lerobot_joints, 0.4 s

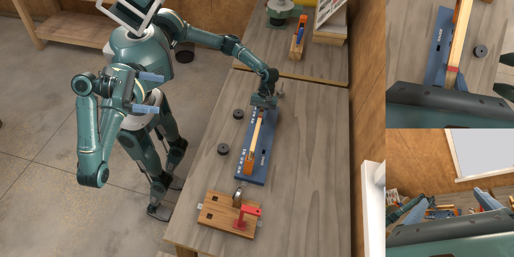R joints 17 67 72 142 -76 95 36, 265 -331 551, 94 29 -19, 27 -96 -11, 110. L joints 69 20 -69 71 -96 79 -43, 549 28 152, 0 -41 -91, -100 -1 1, 18. Torso joints 483. Base. Camera 592 -898 1128, -24 61 -75, 94 33 -4
{"right_j1.pos": 17.3, "right_j2.pos": 66.8, "right_j3.pos": 71.5, "right_j4.pos": 141.7, "right_j5.pos": -75.8, "right_j6.pos": 94.7, "right_j7.pos": 35.6, "right_grip.pos": 100, "left_j1.pos": 69.1, "left_j2.pos": 20.0, "left_j3.pos": -69.0, "left_j4.pos": 71.3, "left_j5.pos": -96.3, "left_j6.pos": 78.5, "left_j7.pos": -43.3, "left_grip.pos": 16, "t1.pos": 483.1, "forward.pos": 0.0, "left.pos": 0.0, "turn_left.pos": 0.0}

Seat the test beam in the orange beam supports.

{"right_j1.pos": 17.3, "right_j2.pos": 66.8, "right_j3.pos": 71.5, "right_j4.pos": 141.8, "right_j5.pos": -75.8, "right_j6.pos": 94.7, "right_j7.pos": 35.6, "right_grip.pos": 100, "left_j1.pos": 68.1, "left_j2.pos": 19.8, "left_j3.pos": -69.3, "left_j4.pos": 70.8, "left_j5.pos": -96.7, "left_j6.pos": 77.4, "left_j7.pos": -44.0, "left_grip.pos": 0, "t1.pos": 483.1, "forward.pos": 0.0, "left.pos": 0.1, "turn_left.pos": 0.0}
